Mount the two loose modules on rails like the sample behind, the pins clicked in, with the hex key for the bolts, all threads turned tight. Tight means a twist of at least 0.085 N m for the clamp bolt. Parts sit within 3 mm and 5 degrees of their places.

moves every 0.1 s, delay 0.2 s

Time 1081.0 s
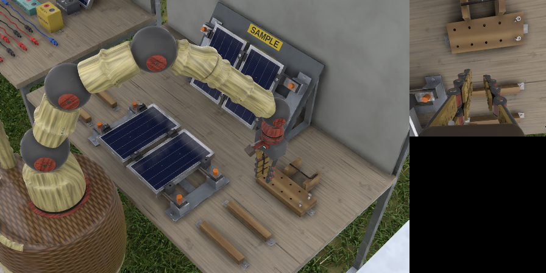C548 R549835516498600502561503421022e465701501

R549510485499496498500
R536522489499497498500
R521529493
R508528497
R501519500
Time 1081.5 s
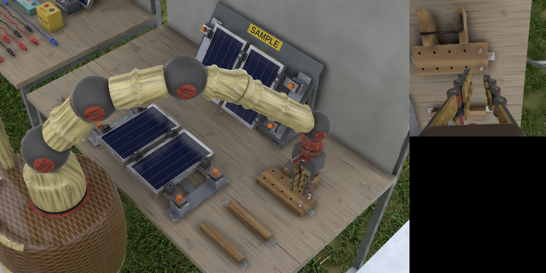C548 R574841509499600501566501425022e483719498

R498508501
hold
hold
hold
hold
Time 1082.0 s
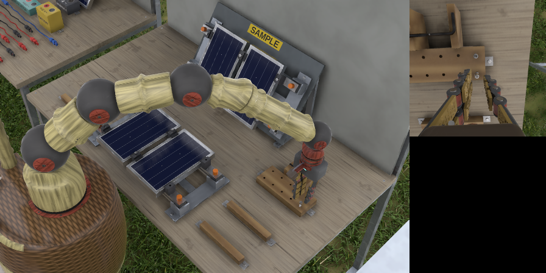C548 R576850508500600500567500426022e486726498

R497498501
hold
hold
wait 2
R499507500
R498515500
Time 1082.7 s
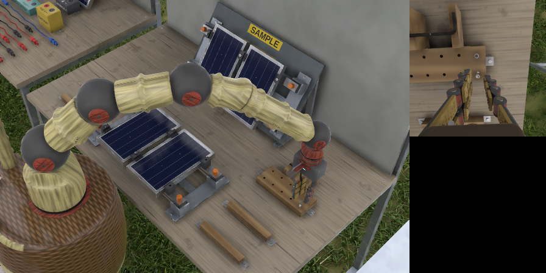C548 R576850508500600500567500426022e486726498

R498516499
R499510500
R498504500
R498499500
hold
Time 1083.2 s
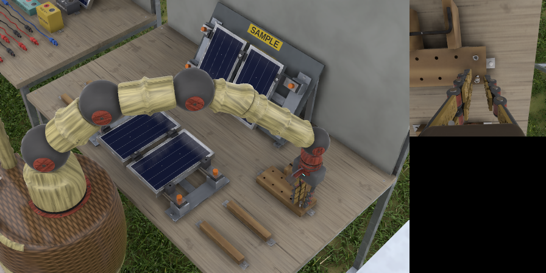C548 R576856508500600500567500426022e488730498

R498498500500500500478
R499498500
hold
hold
R498498500
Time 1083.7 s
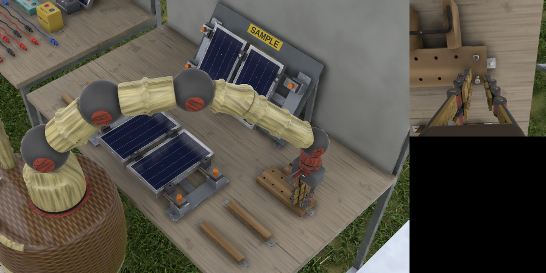C548 R576857508500600500567500426022e488730498

hold
hold
hold
hold
hold
